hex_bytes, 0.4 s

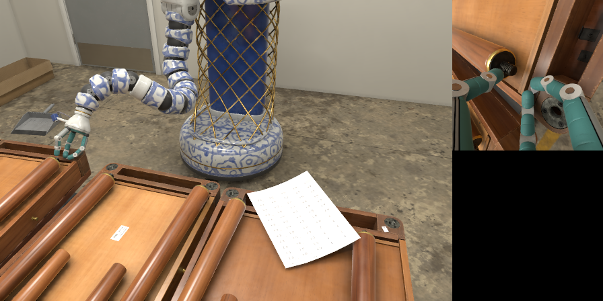R -590 717 1064, -32 72 -61, 37 69 62, 31, tips 0 -45 147, 14 5 146, -9 5 147. Camera 834, -1 55 83, 100 2 0

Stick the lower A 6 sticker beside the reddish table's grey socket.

8028047FF800800800C398008008007EA84D8027F480180A
